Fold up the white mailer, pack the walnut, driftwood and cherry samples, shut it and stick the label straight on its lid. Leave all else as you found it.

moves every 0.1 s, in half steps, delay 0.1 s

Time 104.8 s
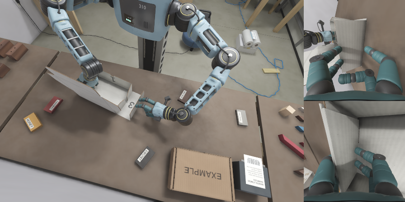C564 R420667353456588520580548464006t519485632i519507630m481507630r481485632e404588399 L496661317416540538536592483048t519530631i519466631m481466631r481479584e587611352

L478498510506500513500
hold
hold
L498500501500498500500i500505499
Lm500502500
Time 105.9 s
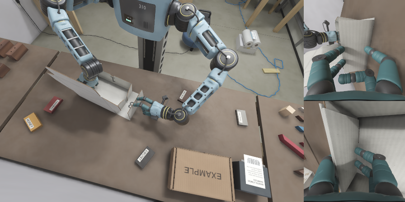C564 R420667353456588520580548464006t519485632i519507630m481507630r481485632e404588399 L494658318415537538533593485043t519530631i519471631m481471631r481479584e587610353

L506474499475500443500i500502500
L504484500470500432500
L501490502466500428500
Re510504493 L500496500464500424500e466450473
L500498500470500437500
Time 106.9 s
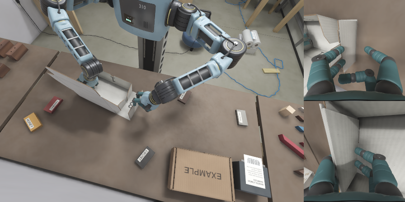C564 R420667353456588520580548464006t519485632i519508630m481507630r481485632e404588399 L497654317459589518581545463045t519530631i519469631m481469631r481479584e583597349

L498506501
L500490500498500496500
L500472500498500495500
L500456500498500495500i500503500
L499452503498500495500
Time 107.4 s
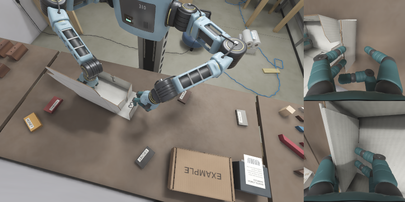C564 R420667353456588520580548464006t519485632i519508630m481507630r481485632e404588399 L497650316461591517582542462040t519530631i519474631m481472631r481479584e583595349

L500464504
hold
L501494502
hold
hold
hold
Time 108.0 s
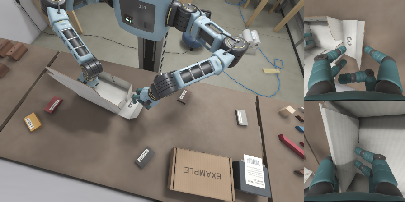C564 R420667353456588520580548464006t519485632i519508630m481507630r481485632e404587399 L497646317463591516583541462040t519530631i519474631m481472631r481479584e583594349

hold
L501500502
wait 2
L514512496507500510500
L523524492512500521500
L523534492511500526500
L510538498509500520500
L496538502504500514500
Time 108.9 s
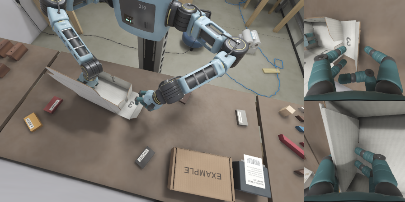C564 R420667353456588520580548464006t519485632i519508630m481507630r481485632e404587399 L500650316453586521578552465040t519530631i519474631m481472631r481479584e587598351

R500504504 L489534505503500507500
L492524506
L495512504501498502500
hold
hold
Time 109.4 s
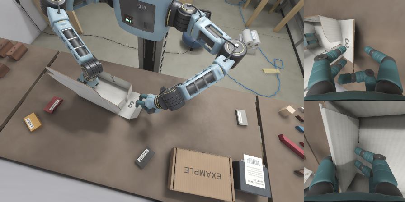C564 R420667353456588520580548464006t519485632i519508630m481507630r481485632e404587399 L499656316449583523576556466040t519530631i519474631m481472631r481479584e586599351

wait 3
L499498503
hold
hold
L499498503t500483500i500508501
Lt500482500i500512499
Lt500482499i500513498
Lt500485497i500514497
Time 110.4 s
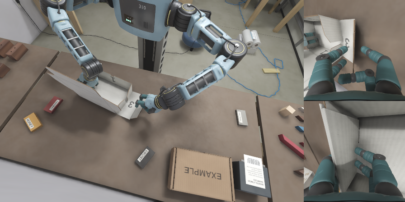C564 R420667353456588520580548464006t519485632i519508630m481507630r481485632e404587399 L499656316449583523576556466018t519515631i519482631m481472631r481479584e586599351

Li500513497
Li500512497
Lt500495498i500512496
Lt499491497i500513495
Lt499488496
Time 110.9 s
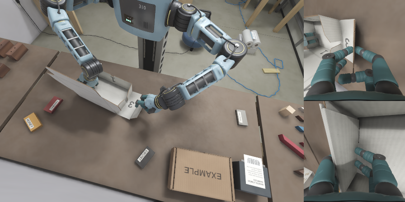C564 R420667353456588520580548464006t519485632i519508630m481507630r481485632e404587399 L499656316449583523576556466000t519506630i519492630m481472631r481479584e586599351

Lt499485494
Lt500483492
Lt500483490
hold
hold
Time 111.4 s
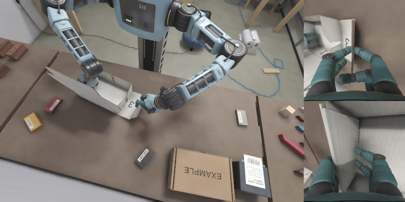C564 R420667353456588520580548464006t519485632i519508630m481507630r481485632e404587399 L499656316449583523576556466000t518502629i519489631m481472631r481479584e586599351

L494490505498500496500
L488482508497500493500
L483476510493500490500
L481476511492500488500
L481476511494500487500
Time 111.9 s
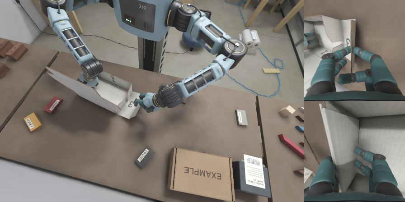C564 R420667353456588520580548464006t519485632i519508630m481507630r481485632e404587399 L497653317452585521578552465000t518502629i519488631m481472631r481479584e585598350

L479476512494500487500
L476476511494500487500
L476476511493500485500
L474476511493500485500e466476482
L475476513493500485500
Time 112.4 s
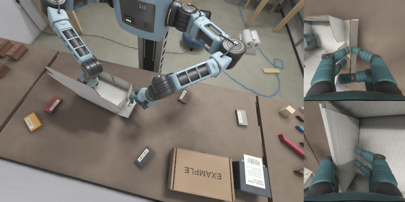C564 R420667353456588520580548464006t519485632i519508630m481507630r481485632e404587399 L493648319461591517583542463000t518501629i519488631m481472631r481479584e580594347

L475478513494500487500
L475482513495500489500
L475484513496500491500
L473484514497500493500
L473484514497500493500
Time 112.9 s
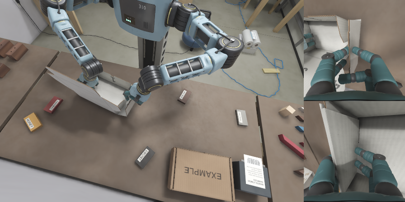C564 R420667353456588520580548464006t519485632i519508630m481507630r481485632e404587399 L488645321469594513586533461000t518501629i519488631m481472631r481479584e574590344

L475486513497500493500
L483488510
hold
L497496503
hold
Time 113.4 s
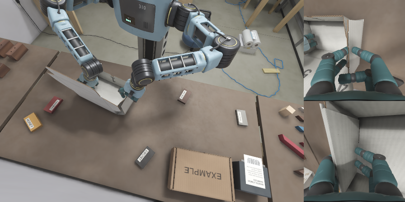C564 R420667353456588520580548464006t519486632i519508630m481507630r481485632e404587399 L484643323473596512587529461000t518501628i519487632m481472631r481479584e571589343

hold
R498504505500498500500 L490496507499500498500
R498504505498498495500 L479492512498500495500
R497504503496500491500 L472490515497500493500
R495504504495500489500 L468490516497500493500
R495504504494500487500 L466492517498500495500
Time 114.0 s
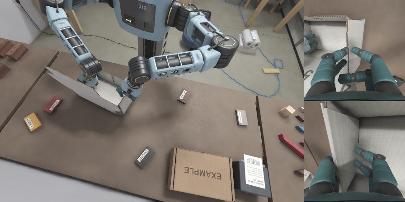C564 R420667353460590518582544463006t519486632i519508630m481507630r481485632e401587401 L481642324476596511588526460000t518501628i519487632m481472631r481479584e566587342

R495504504493500485500 L466494517498500496500
R495504504493500485500 L464498518498500496500
R496504506493500485500 L462500519498500496500t500503501
R495504504493500485500 L461502520498500496500t501506502
R497504503494500487500 L467504515t501508503
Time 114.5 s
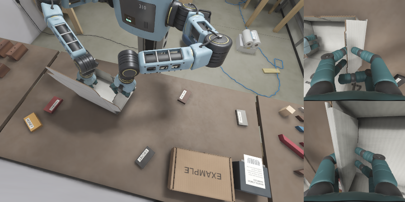C564 R420667353470594513586533461005t519487632i519508631m481507630r481486632e396587405 L474641327480598509589522460000t518503628i519486632m481472631r481479584e558585340

R497504503496500491500 L500506500504500509500
L537508484509500520500t501500502
R499506503502500505500 L564516471513498529500t500497501
R501508502508500512500 L575522467515498535500
R503508501512500521500 L578528468515498535500
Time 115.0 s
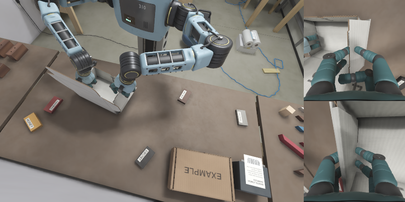C564 R419667353473595512587530460005t519487631i519508631m481508631r481486631e395587405 L478642325471595513586532461001t519506630i519489632m481472631r481479584e569590342

R503506501511500526500 L572530470515500533500
R502506504510500522500 L550522480509500525500
L526512490
hold
Lt500497500
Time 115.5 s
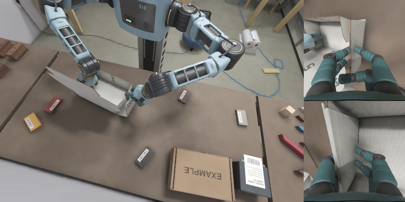C564 R420667353460590518582544462006t519486632i519508631m481508630r481485632e401587401 L489646320454587520579550464000t519507631i519491631m481472631r481479584e581596347

Li500512494
hold
Lt500515500i500492499
Lt500511497i500493498
Lt500510496
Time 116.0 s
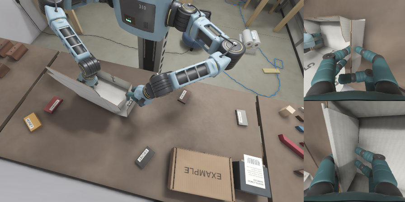C564 R420667353460590518582543463006t519486632i519508631m481508631r481485632e401587401 L489646320454587520579550464012t519516631i519488630m481472631r481479584e581596347

L499500503t500516498i500490500
Lt500514502i500487501
Lt500509503i500486502
hold
Li500495501
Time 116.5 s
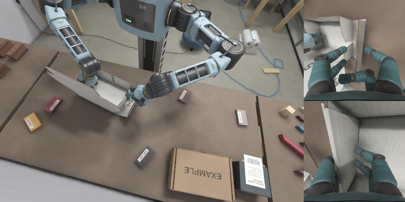C564 R420667353460590518582543463006t519486632i519508631m481508631r481485632e401587401 L489646320454587520579550464042t519530631i519472631m481472631r481479584e581596347

Li500498500
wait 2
L508486499512500523500
L517474494524500549500
L526470490532500567500
L530474489533500573500
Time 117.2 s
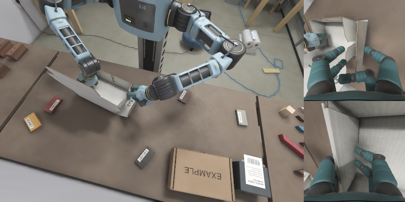C564 R420667353460590518582543463006t519486632i519508631m481508631r481485632e401587401 L491643320441576527569565469043t519530631i519470631m481472631r481479584e586599351

L531482486533498575500
L532494484533498573500
L532518484528498562500e499538503
L529540487520498550500
L518560492
